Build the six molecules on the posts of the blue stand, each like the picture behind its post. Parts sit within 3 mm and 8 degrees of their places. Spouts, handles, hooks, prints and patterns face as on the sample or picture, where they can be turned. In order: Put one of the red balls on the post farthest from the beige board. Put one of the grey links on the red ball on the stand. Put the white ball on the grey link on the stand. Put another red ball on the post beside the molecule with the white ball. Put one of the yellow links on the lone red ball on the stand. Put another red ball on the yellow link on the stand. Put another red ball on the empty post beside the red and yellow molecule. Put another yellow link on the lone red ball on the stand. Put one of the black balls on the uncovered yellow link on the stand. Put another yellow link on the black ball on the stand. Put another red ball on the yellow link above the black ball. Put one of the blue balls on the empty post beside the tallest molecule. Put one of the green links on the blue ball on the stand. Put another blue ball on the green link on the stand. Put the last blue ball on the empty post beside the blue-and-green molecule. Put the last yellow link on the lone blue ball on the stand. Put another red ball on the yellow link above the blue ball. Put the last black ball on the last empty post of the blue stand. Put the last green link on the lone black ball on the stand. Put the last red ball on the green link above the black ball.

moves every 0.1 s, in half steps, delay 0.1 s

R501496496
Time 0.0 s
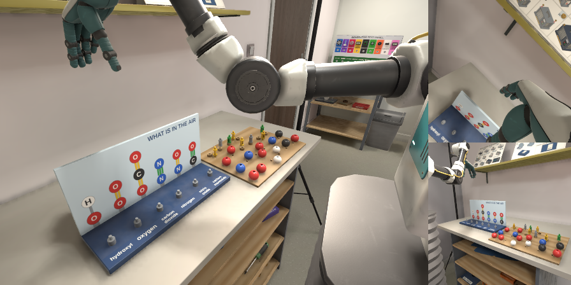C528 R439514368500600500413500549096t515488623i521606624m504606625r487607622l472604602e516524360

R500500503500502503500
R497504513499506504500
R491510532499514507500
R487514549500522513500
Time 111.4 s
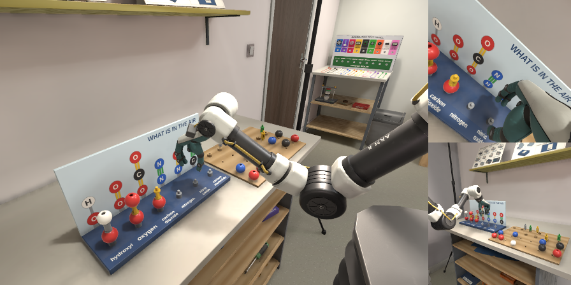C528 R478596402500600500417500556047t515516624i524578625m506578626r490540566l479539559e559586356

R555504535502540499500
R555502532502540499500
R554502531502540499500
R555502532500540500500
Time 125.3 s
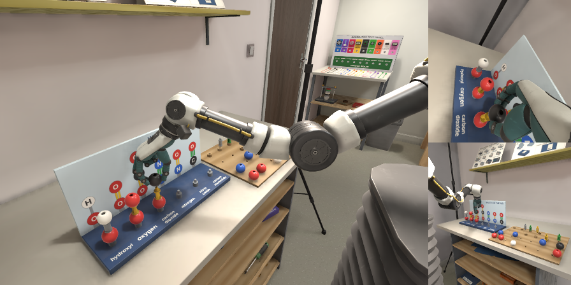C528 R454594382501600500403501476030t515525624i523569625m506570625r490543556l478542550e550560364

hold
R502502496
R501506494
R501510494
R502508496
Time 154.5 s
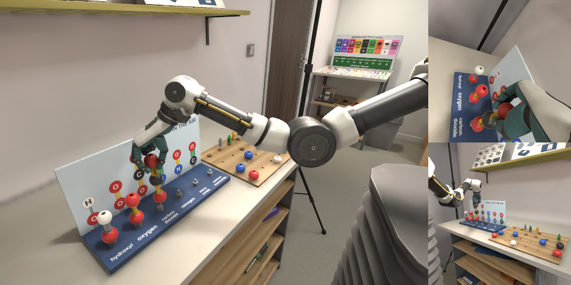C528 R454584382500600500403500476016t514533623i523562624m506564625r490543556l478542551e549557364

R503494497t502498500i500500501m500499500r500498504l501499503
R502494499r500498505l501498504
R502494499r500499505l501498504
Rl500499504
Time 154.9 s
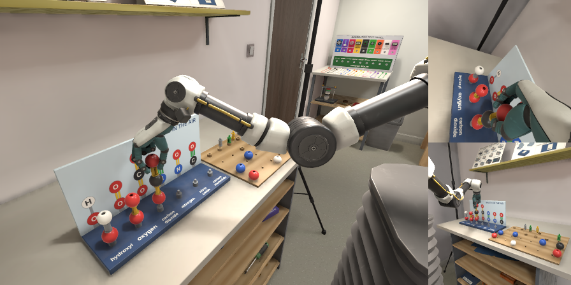C528 R455584382500600500403500476019t515530624i524563626m506564625r490541560l479540554e549557364

Rr500500503
hold
hold
hold
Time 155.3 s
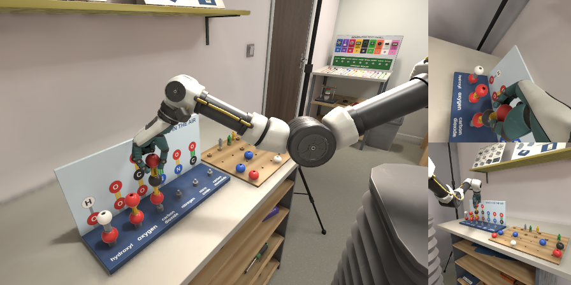C528 R455584382500600500403500476020t515529624i524563626m506564625r490540564l478539558e549557364

hold
hold
hold
hold
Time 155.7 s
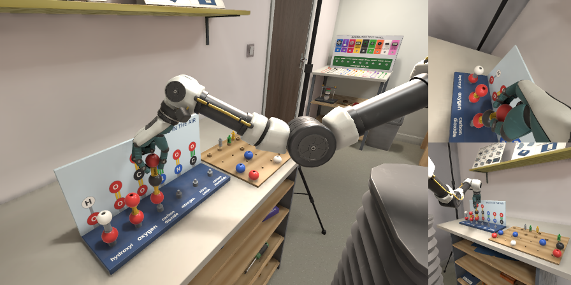C528 R455584382500600500403500476020t515529624i524563626m506564625r490541565l478539558e549557364

hold
hold
hold
hold
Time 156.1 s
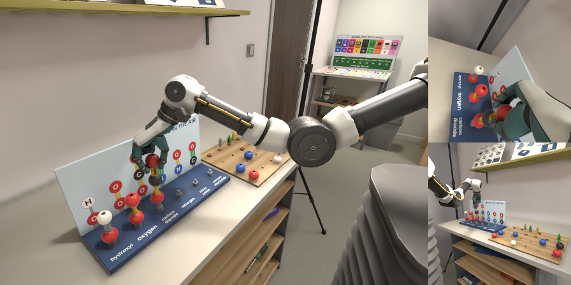C528 R455584382500600500403500476020t515529624i524563626m506564625r490541565l478539558e549557364

hold
hold
R502496496
R503496495503500500500
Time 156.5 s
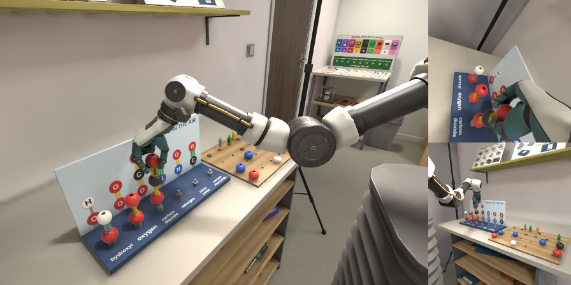C528 R455584382500600500403500476020t515529624i524563626m506564625r490541565l478539558e549557364

R504496492506500501500
R505496491507500499500
R504496489507500499500
R504498489507500499500
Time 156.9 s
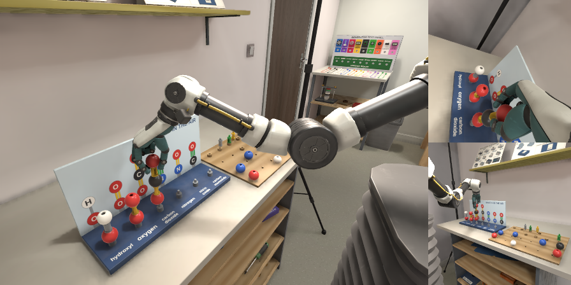C528 R455584381500600502403501476020t515529624i524563626m506564625r490541565l478539558e549557363

R502498490507500499500
R502496493
hold
R503496497
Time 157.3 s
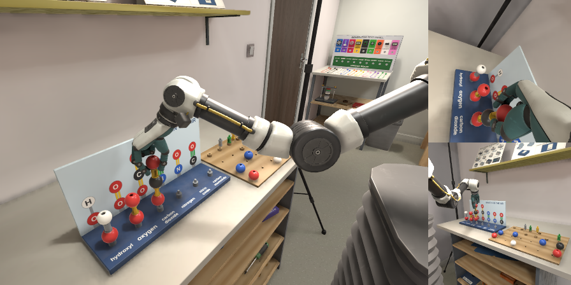C528 R455584380501600506403503476020t515529624i524563626m506564625r490541565l478539558e549557360

hold
hold
hold
hold
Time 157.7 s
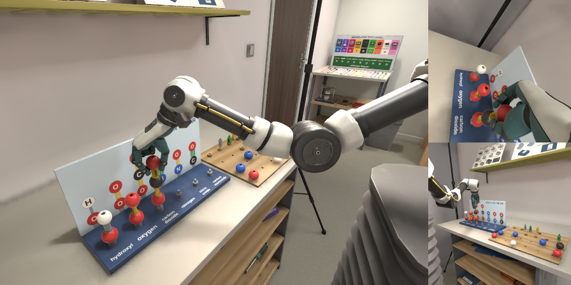C528 R455584380501600506403503476020t515529624i524563626m506564625r490541565l478539558e549558360

hold
hold
hold
hold
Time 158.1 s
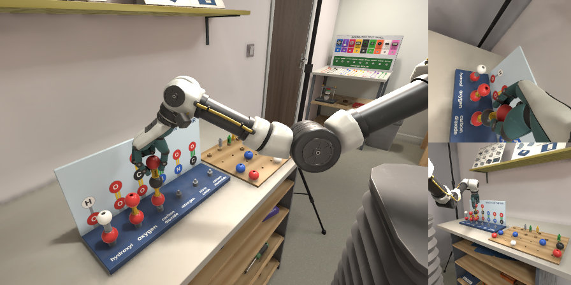C528 R455584380501600506403503476020t515529624i524563626m506564625r490541565l478539558e549558360

hold
hold
hold
hold
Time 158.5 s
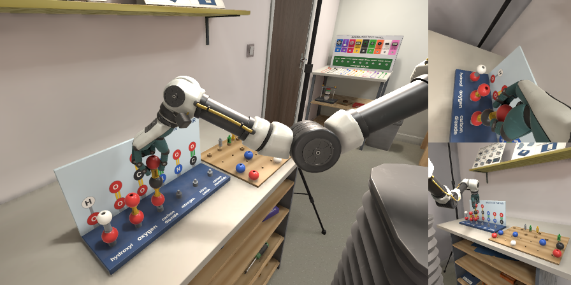C528 R455584380501600506403503476020t515529624i524563626m506564625r490541565l478539558e549558360

hold
hold
R502496499
hold
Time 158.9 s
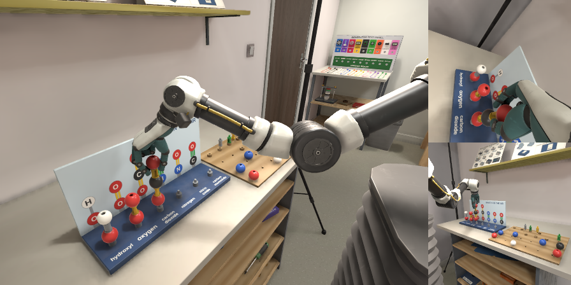C528 R455584380501600506403503476020t515529624i524563626m506564625r490541565l478539558e549558360

R501498502
R500498503
R500498503
hold
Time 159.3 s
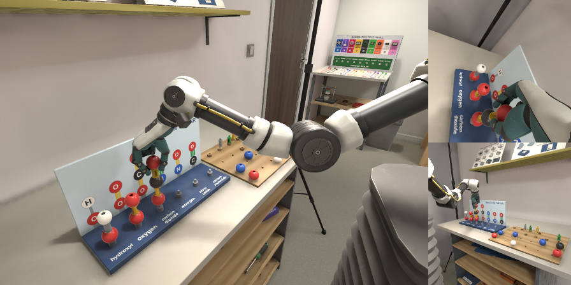C528 R455584381501600506403503476020t515529624i524563626m506564625r490541565l478539558e549558361

R502496499
hold
hold
hold
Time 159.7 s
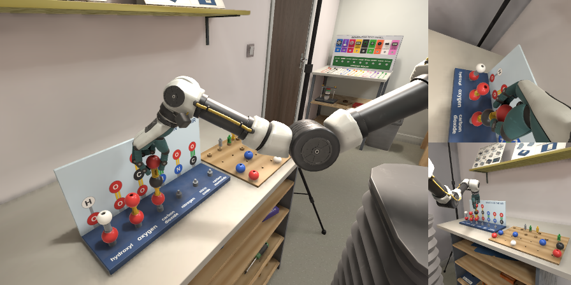C528 R455584381501600506403503476020t515529624i524563626m506564625r490541565l478539558e549557361

hold
R502496499
R503498500
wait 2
R502498496
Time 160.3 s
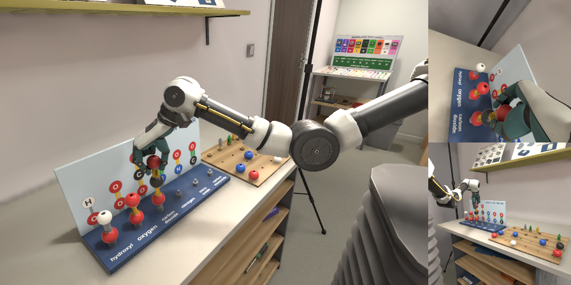C528 R455585382501600506403503476020t515529624i524563626m506564625r490541565l478539558e549558361

R502500496
hold
R500500497
R500500497
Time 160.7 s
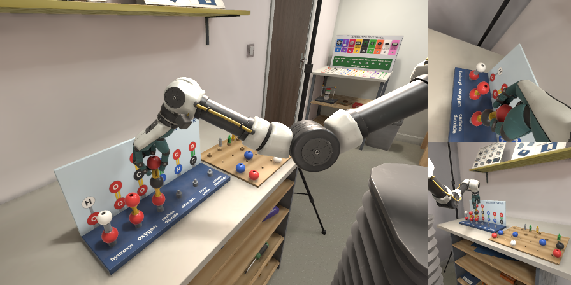C528 R455585381501600506403503476020t515529624i524563626m506564625r490541565l478539558e549558361

hold
hold
R503498497
hold
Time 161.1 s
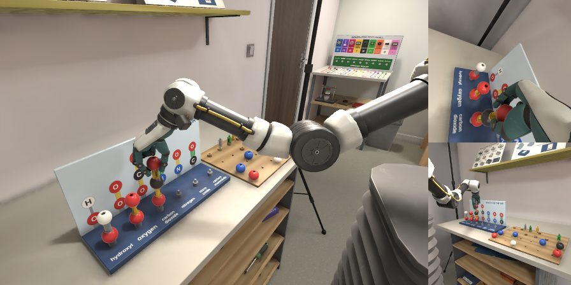C528 R455586381501600506403503476020t515529624i524563626m506564625r490541565l478539558e549558361

R502500496
hold
R501502494
R501502494
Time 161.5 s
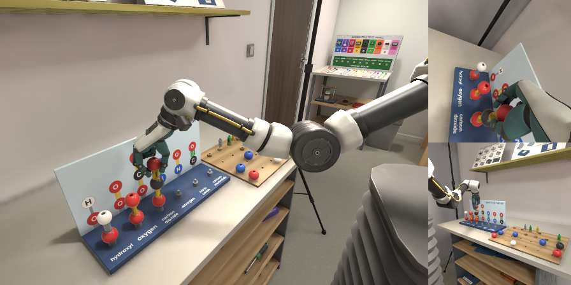C528 R455586381501600506403503476020t515529624i524563626m506564625r490541565l478539558e549558361

R499502493
R499500493
R499500493
R499502496
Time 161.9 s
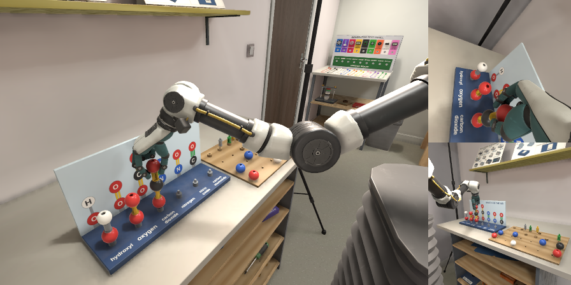C528 R455587381501600506403503476020t515529624i524563626m506564625r490541565l478539558e549558361

R499502496
R500500497
R502498496i500501499m500501500
hold
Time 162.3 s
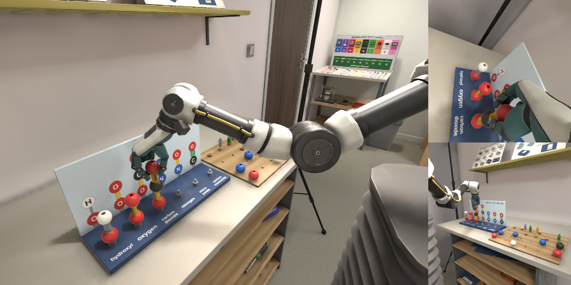C528 R454588380501600506403503476020t515529624i524564626m506564625r490541565l478539558e549558361

Ri500501500
Rt500499500r500500501l501500501
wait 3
R502496496t500497500i500504500m500503500
R503496495t500486500i500515500m500514500
R502496493498500501500i500514500m500514500
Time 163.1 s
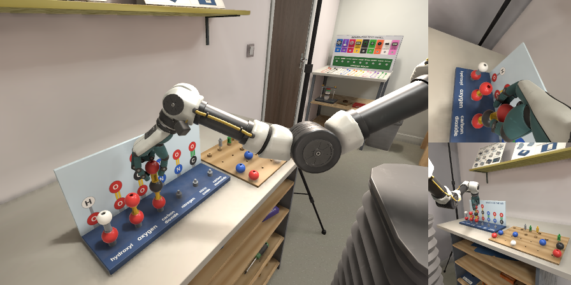C528 R455588380501600506403503476023t515528624i524565625m506565625r490541566l479539559e549558361

R504498492
R502496490497500500500t500496500
R502496490497500500500
R502496490496500501500
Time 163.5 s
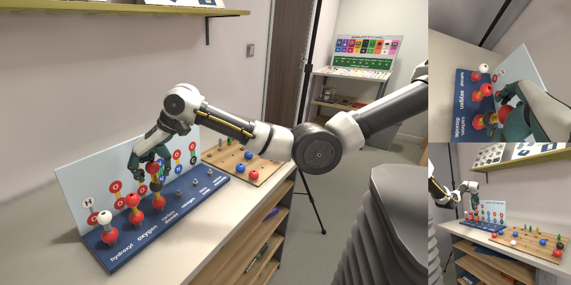C528 R455588379501600505403502476050t515515624i524579626m506579625r490541566l479539559e550559360

R502494493496500501500
R502490493496500501500
R502484496496500501500r500499501
R502478496r500500501
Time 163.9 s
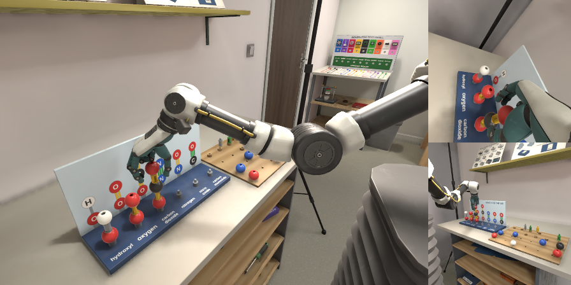C528 R455588378501600503403501476050t515514624i524579626m506579625r490541566l479539559e550559360

R502472499497500500500
R502466499
R502460499
R502462496
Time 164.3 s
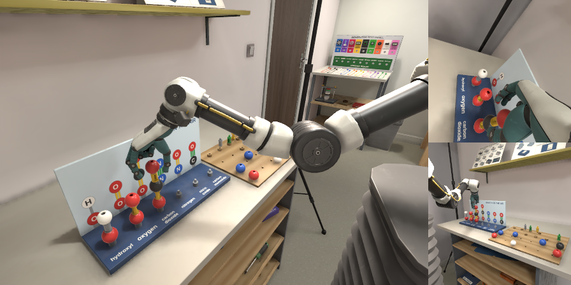C528 R455584378500600500403500476050t515514624i524579626m506579625r490540567l479539559e549558361

R502466496
R502478496
R502488499
hold
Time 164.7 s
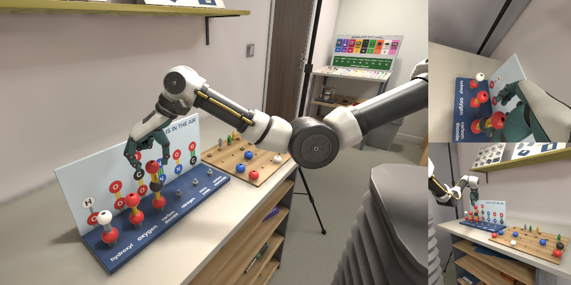C528 R455577378500600500403500476050t515514624i524579626m506579625r490540567l479539559e548555361

hold
hold
R502492499t500505500i500495500m500495500
R501488502
R498486507t500505500i500495500m500495500
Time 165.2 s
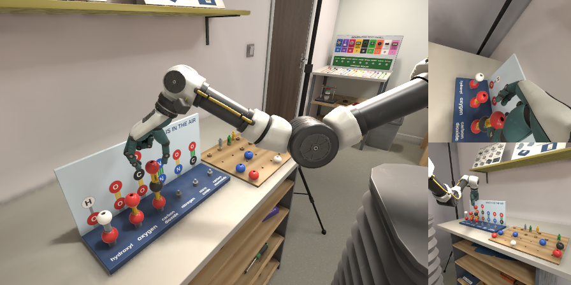C528 R455577378500600500403500476050t515514624i524579626m506579625r490540567l479539559e548555361

R497488513t500504500i500495500m500495500
R498490517t500503500i500494500m500495500
R500494516498500501500t500503500i500495500m500495500
R500496510t500503500i500494500m500495500
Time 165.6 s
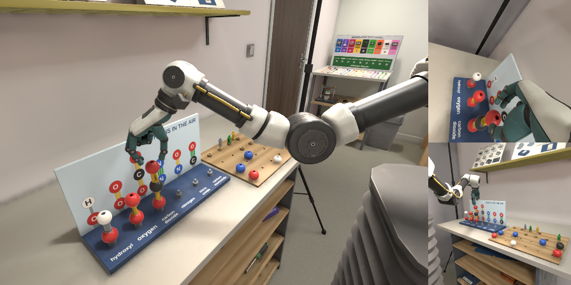C528 R454575380500600500403500476036t515520624i524571626m506572625r490540567l479539559e547554363

R501496504t500503500i500494500m500495500
Rt500504500i500494500m500495500
R500496497t500504500i500494500m500495500
Rt500504500i500494500m500495500
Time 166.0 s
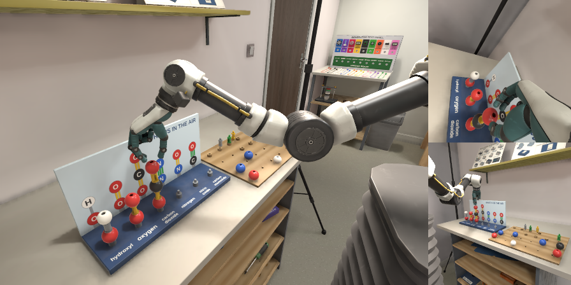C528 R454575382500600500403500476026t515524624i524564626m506565625r490540567l479539559e547553365

Rt500504500i500494500m500495500
Rt500504500m500495500
Rt500504500m500495500
R503500497t500504500m500497500
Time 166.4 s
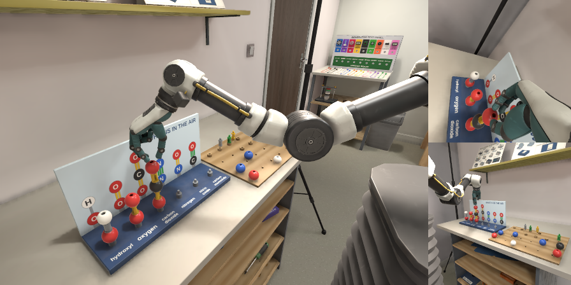C528 R454575382500600500403500476015t515528624i524557626m506559625r490540567l479539559e547553365

R503508497t500504500
R503514497t500504500
R502516499t500505500
R502516499t500501500i500499500
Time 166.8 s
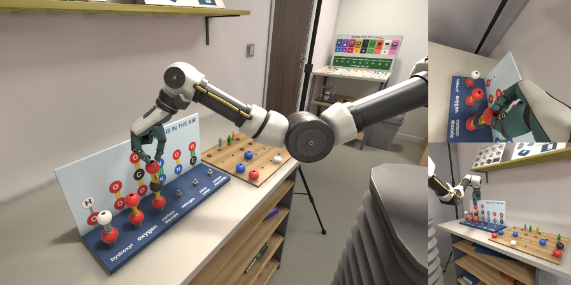C528 R454577382500600500403500476009t515533624i524557626m506556625r490540567l479539559e547554365

R503520497t500505499i499497499m500498500r500500499
R505524496t500506498i499495498m500498500r500500497l500500498
R505530496
R506532498r500500497l500500497
